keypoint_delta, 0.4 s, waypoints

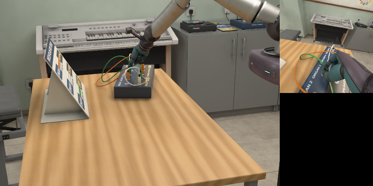R -61 506 1834, -46 89 0, 0 0 100, 0, tips 16 37 124, 16 54 125, 6 44 69, -10 40 61, -21 40 55. Base. Camera 615, -1 34 94, 100 3 0

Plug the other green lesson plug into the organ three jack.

R500522498502502495502502504t499507498i501494498m500500496r500501496l500501497 B500500500
